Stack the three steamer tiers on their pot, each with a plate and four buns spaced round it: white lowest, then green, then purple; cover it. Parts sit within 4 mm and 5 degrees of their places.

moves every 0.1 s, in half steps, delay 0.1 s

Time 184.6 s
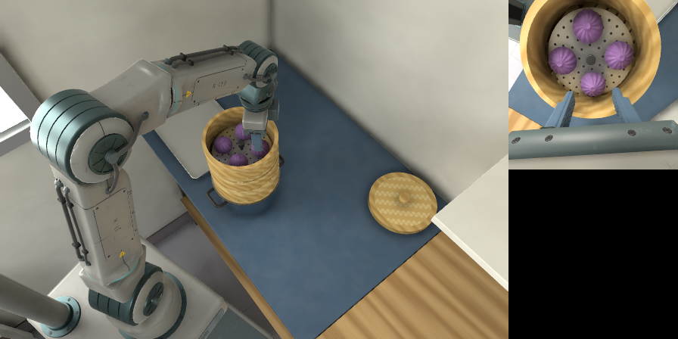C559 R493690387501600500513500599054e441600323

R572446490500512497500
R597490486498516496500
R604528487497518494500
R601550487498518493496
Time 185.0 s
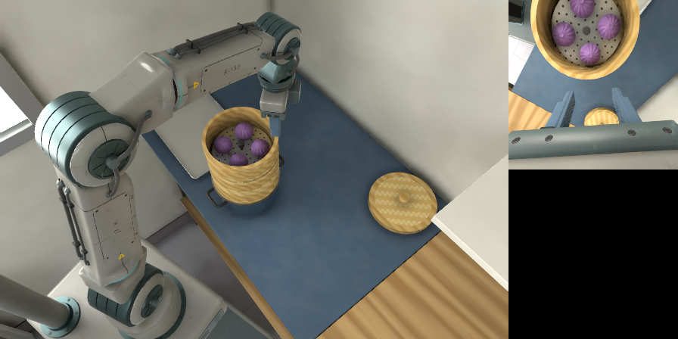C559 R507677385503600500521499598054e444601324

R594564486498518493500
R591572486500518494500e548532552
R590574487498518493500
R587572487498518493500
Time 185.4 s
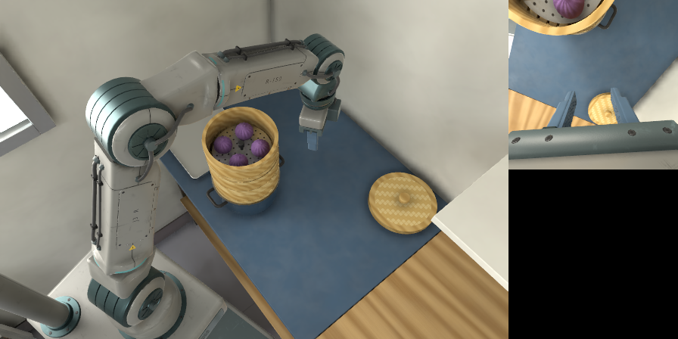C559 R528690382506600498534499594050e455607335

R589572486498518493500
R589572486497518494500
R587572487497516494500
R587572487498516493500
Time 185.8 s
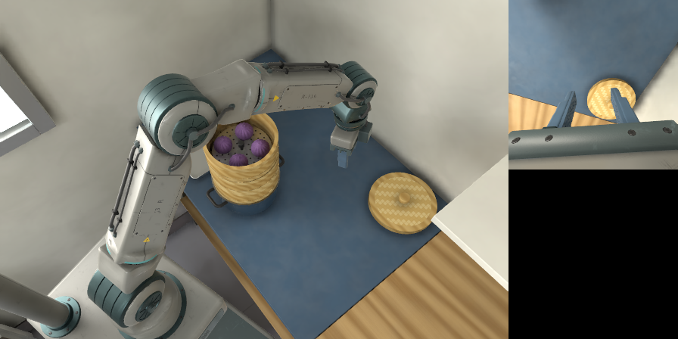C559 R547705379510599495546500589050e468617345

R586572486498518493500
R586572486497518494500
R587572487497518494500
R587570487497518494500e565588521
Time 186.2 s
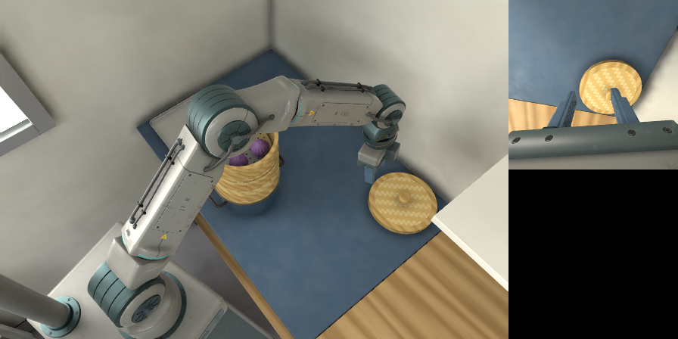C559 R566721376513599491557500582050e482632351

R583568486497518494500e560592517
R575564489497516494500
R558548490498510496500
R538530494
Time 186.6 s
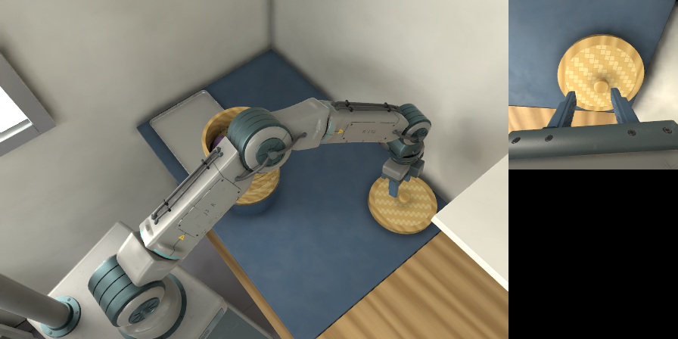C559 R584736374515598487568500574050e496651354

R518512498
R506504500
hold
hold
